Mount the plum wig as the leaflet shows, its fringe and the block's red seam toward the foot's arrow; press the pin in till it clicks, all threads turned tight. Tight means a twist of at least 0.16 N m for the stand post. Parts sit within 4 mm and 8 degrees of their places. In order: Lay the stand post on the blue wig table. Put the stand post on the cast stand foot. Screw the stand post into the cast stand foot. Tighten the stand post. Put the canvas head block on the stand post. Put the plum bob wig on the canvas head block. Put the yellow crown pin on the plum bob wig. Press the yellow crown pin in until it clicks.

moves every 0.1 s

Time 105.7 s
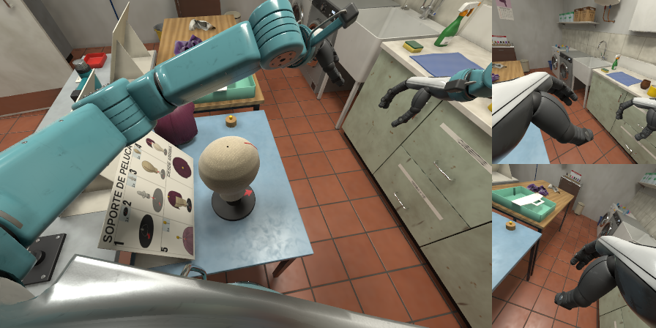C554 R602590360471596502494496600060t515510624i521584625m504584625e614563264 L551556356574566506500509400060t515491624i521416626m504415625e446554314 E510554

R537493518503490492500 L534480501503492498500
R527495513503493494500 L525485500502494498500
R518497508502495495500 L516490500502496499500
R509498504 L508495500501497499500
hold
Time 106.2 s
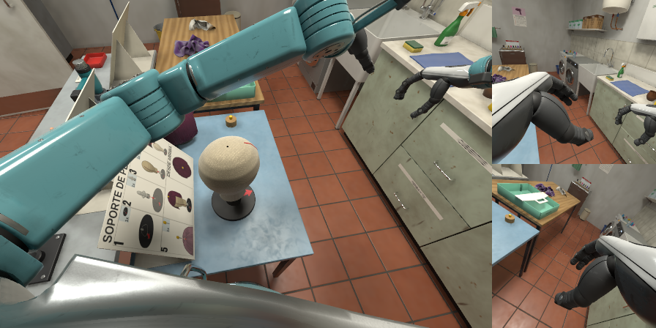C554 R613588365478598503484494598060t515510624i521584625m504584625e610554273 L561551356575565515509512401060t515491624i521416626m504415625e460550313 E510554

L500500500500500500500
R500500500500500500500
L500500500
hold
B500498502
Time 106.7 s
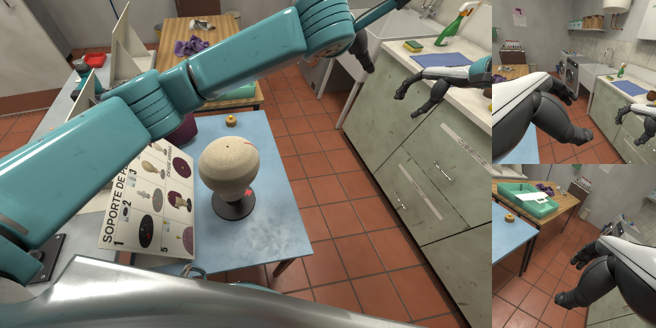C554 R613588365478598503484494598060t515510624i521584625m504584625e610554273 L561551356575565514508512401060t515491624i521416626m504415625e460550313 E510554

B499493507
B498486514
B497479522
B496471530
B496464537
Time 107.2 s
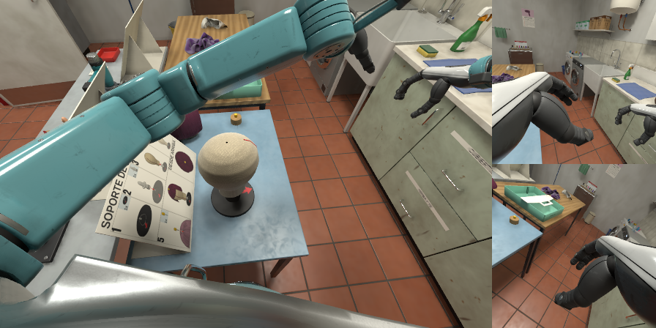C554 R613588365478598503484494598060t515510624i521584625m504584625e609554272 L561551356575565514508512401060t515491624i521416626m504415625e460550314 E510554

B495458544
B495453550
B495447555
B494442560
B494438564
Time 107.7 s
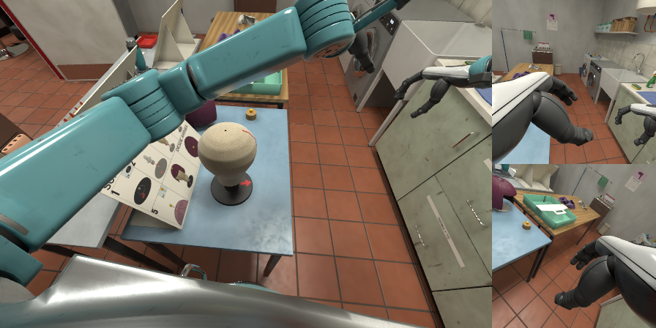C554 R613588365478598503484494598060t515510624i521584625m504584625e608554272 L561551356575565514508512401060t515491624i521416626m504415625e459550315 E510554

B494435568
B494432571
B494430573
B494429574
B494429574
